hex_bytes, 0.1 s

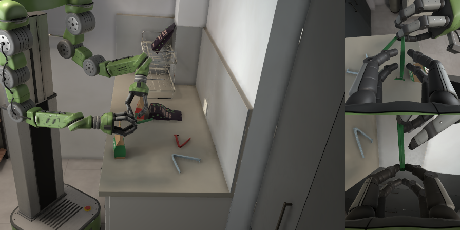R -101 829 1361, 98 7 17, 5 -99 12, 5, tips 18 -10 147, 18 11 147, -18 4 145, -18 -8 145. L -102 821 1445, -6 78 -63, -100 -3 5, 18, tips 18 17 147, 18 -17 147, -18 -17 147, -18 17 147. Base. Camera 1086, 4 49 87, 100 -9 0

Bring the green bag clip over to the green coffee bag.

800800800800800800FFF80080080080080D80D8008008008007F280D8258017AB800800800DA1800800800800800800800800800800800800800800800
